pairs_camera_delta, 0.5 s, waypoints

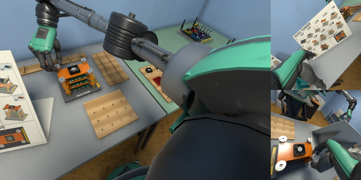R -308 -97 504, -11 65 75, -13 74 -66, 27, tips 15 26 124, 23 68 126, 6 68 125, -10 40 63, -22 40 56. L -517 228 100, -9 62 78, 29 76 -58, 96, tips 15 12 123, 21 -106 124, 4 -106 125, -13 -107 122, -28 -104 102. Base. Head -46 46. Camera 482, 10 -62 -78

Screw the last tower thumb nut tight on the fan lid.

R: position x=+1 y=-1 z=+1 rotation rx=+1.1 ry=-1.0 rz=-2.3 grip=-3 thumb thumb_x=+0 thumb_y=+3 thumb_z=+0 index index_x=+0 index_y=-3 index_z=+0 middle middle_x=+0 middle_y=-2 middle_z=+0 ring ring_x=+0 ring_y=+0 ring_z=+4 little little_x=+1 little_y=-1 little_z=+3 | L: position x=+0 y=+0 z=+0 | base forward=+0 left=+0 turn_left=+0.0
